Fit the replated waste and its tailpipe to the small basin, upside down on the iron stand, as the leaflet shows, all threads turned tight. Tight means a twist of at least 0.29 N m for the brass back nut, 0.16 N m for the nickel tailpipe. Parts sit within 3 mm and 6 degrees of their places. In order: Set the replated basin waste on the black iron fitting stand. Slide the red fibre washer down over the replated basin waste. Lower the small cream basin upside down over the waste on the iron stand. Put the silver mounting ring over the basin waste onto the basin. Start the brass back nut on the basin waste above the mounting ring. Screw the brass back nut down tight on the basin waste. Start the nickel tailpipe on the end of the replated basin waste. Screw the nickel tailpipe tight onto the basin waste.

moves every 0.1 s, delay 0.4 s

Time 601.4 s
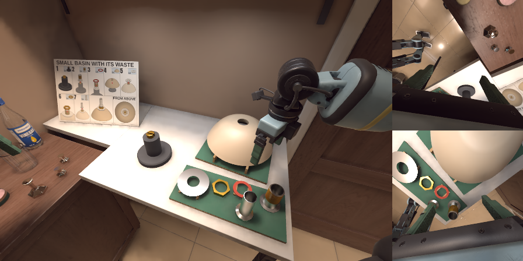C539 R551589332500600500576500565110e619545298 L392577309525597508469500595110e365546229 E486539

B524535449
B524536447
B525536447
B525536448
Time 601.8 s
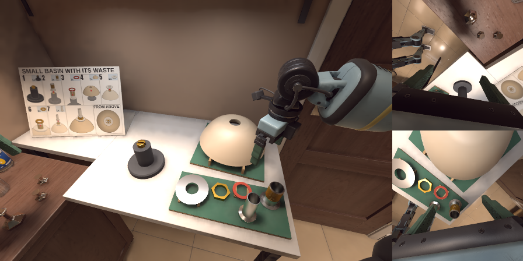C539 R551589332500600500576500565110e619545298 L392578309525597508469500595110e366546228 E486539

B525535449
B524534450
B523533451
B521532454
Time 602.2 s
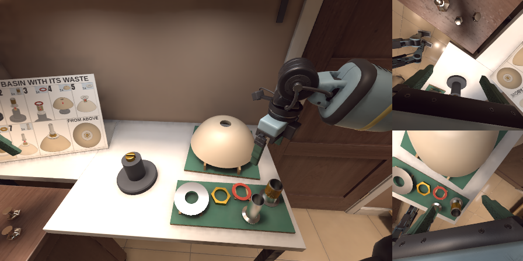C539 R551589332500600500576500565110e619545299 L392578309525597508469500595110e366546228 E486539

B520529458
B518527461
B516524465
B514521469
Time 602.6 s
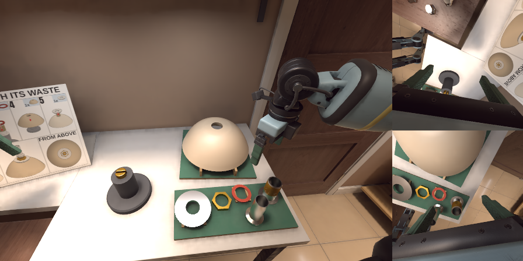C539 R551589332500600500576500565110e619545298 L392578309525597508469500595110e366546228 E486539

B512518475
B509514480
B506510485
B504507490
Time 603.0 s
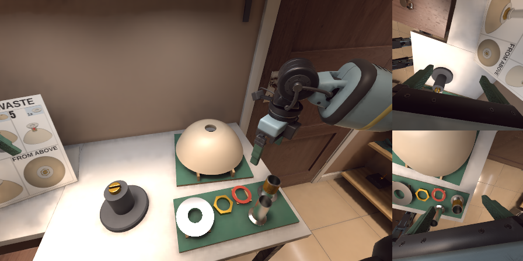C539 R551589332500600500576500565110e619545298 L393578309525597508469500595110e365546229 E486539

hold
hold
hold
hold
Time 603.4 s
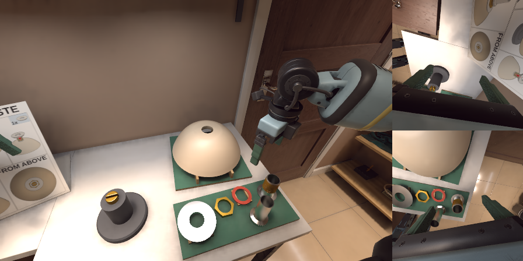C539 R551589332500600500576500565110e619545297 L393578309525597508469500595110e364546231 E486539

hold
hold
E504506
E516524
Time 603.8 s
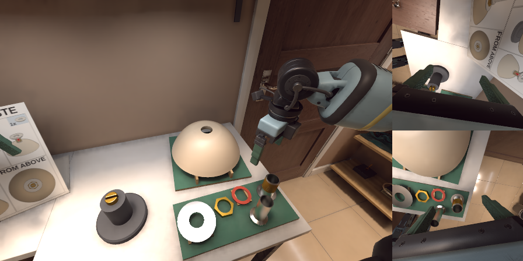C539 R551589332500600500576500565110e619545297 L392578309525597508469500595110e364546232 E486539

E529543
E533550
E525537
hold
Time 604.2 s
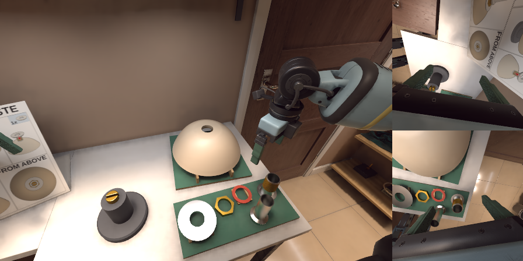C540 R552588332500600500576500565110e619545296 L393577310525597508470500595110e364545233 E486540

hold
hold
hold
hold
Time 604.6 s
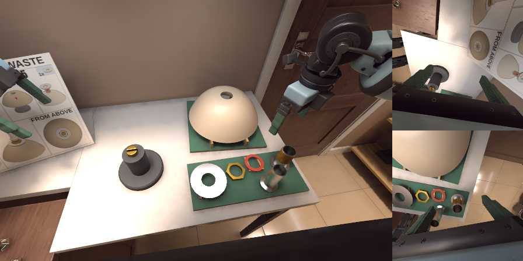C551 R564585327500600500584500555110e627542283 L404574325526597505482500598110e365542252 E493551

hold
R503510493500500500460
R505521485500500500460
R507530479500499500460
R508533476500499500469
R507532480
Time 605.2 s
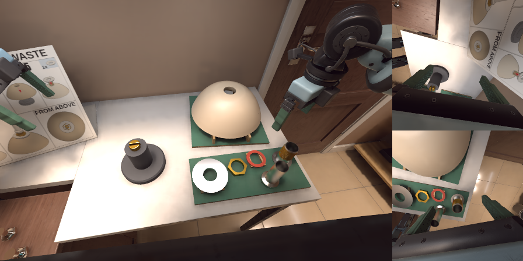C551 R565585326500600500584500554110e627541282 L405574326526597504483500599110e365542253 E494552

R505527487
R502521494
R500515498
R500507500500500499500
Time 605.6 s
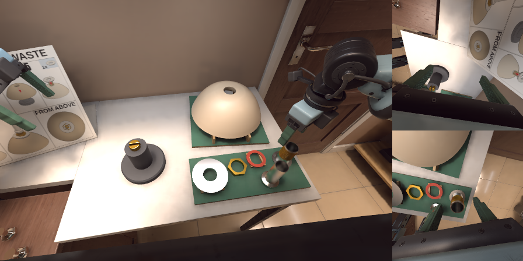C551 R568597318500600500584500555064e632546275 L405574326526597504483500599110e365542253 E494552

hold
R500500500500500500500
R500500500500500500469
hold
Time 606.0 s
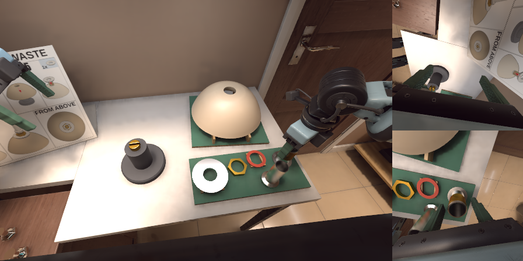C551 R569606314500600500584500555062e634549272 L405574326526597504483500599110e365542253 E494552

hold
hold
hold
hold
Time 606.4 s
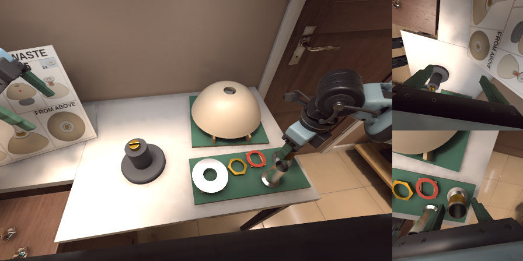C551 R569607314500600500584500555055e634549273 L405574326526597504483500599110e365542253 E494552

R499490500
R495480500
R484478500e493491512
R472481501
R461483501
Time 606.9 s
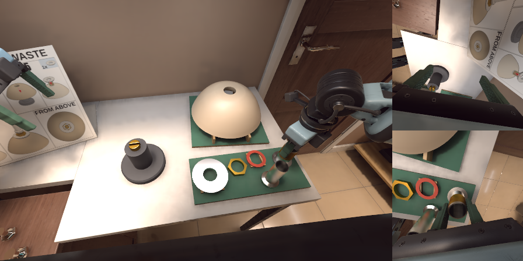C551 R569607314500600500584500555039e634549273 L405574326526597504483500599110e365542253 E494552

R455483501
R453483501500500501500
R452483502
R452484501e460491530
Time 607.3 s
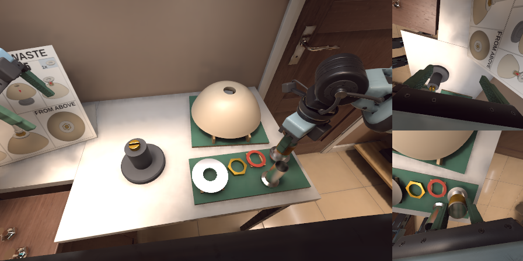C551 R562598314501600500584499555039e630546278 L405573326526597504483500599110e365542253 E494552

R452484501500499500500e460489527
R453484501e458490524
R453484501e456491521
R452483501e455490518
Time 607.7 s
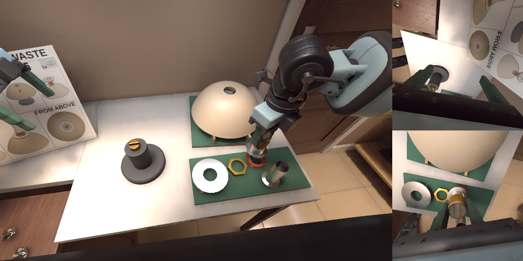C551 R542591315500600500584500555039e615545293 L405573326526597504483500599110e365542253 E494552

R453484501e456489514
R453485501
R452485501
R452490500
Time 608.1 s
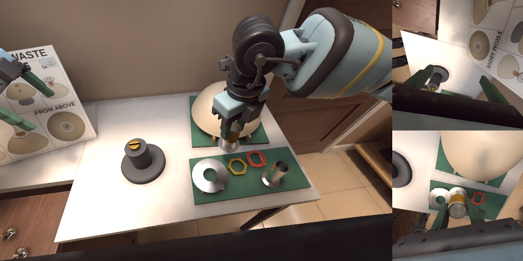C551 R521585315501600500583500555039e596540304 L405574326526597504483500599110e365542253 E494552

R453493501500500501500
R457496501
R464499501
R474501501
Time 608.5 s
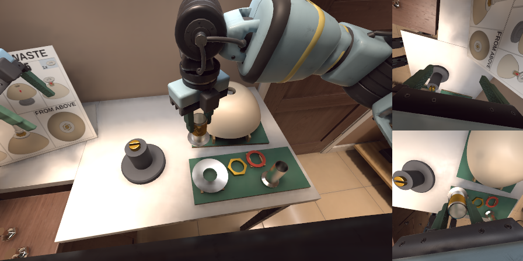C551 R499578316501600500583499555039e575536309 L405574326526597504483500599110e365542253 E494552

R483500501
R492500500
R498500500500499500500
hold
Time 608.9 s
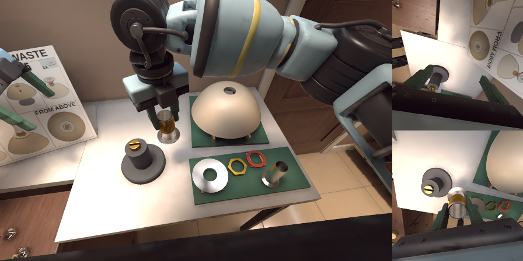C551 R481577316500600500583500555039e556534309 L405574326526597504483500599110e366542253 E494552

hold
hold
R489499496
R478500493
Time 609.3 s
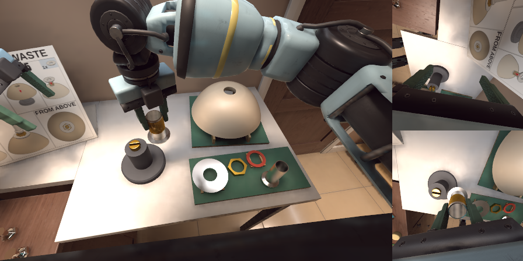C551 R476577317500600500583500556039e552534309 L405574326526597504483500599110e365542253 E494552

R472500491
R472500491
R476501493
R481502495500499500500
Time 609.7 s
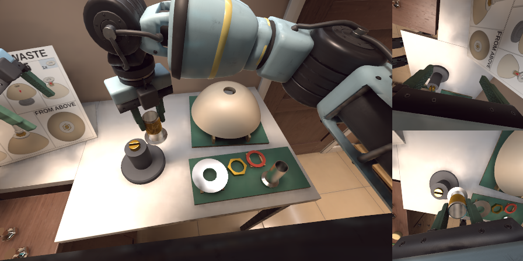C551 R472577315500600500583500556039e550534308 L405574326526597504483500599110e365542253 E494552

R489504497
R496506499
R500507500
R500506500
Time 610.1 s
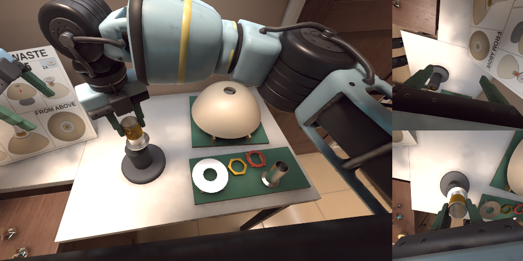C551 R461578312500600500583500556039e538534306 L405574326526597504483500599110e366542253 E494552

R500506500
R500507499
R500507500
R501507500
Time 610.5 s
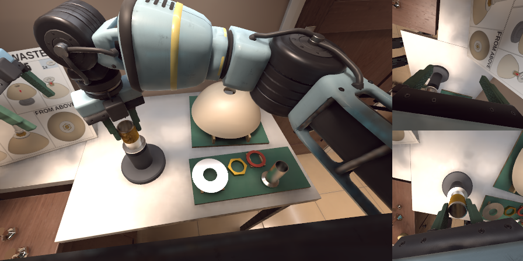C551 R459581312500600500582500557039e535535305 L405574326526597504483500599110e365542253 E494552

hold
hold
hold
R500501499499500500519
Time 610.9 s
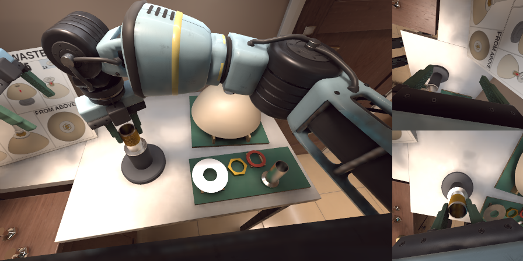C551 R459584312500600500582500557039e536537305 L405574326526597504483500599110e365542253 E494552

hold
hold
hold
R500493500
R500481500
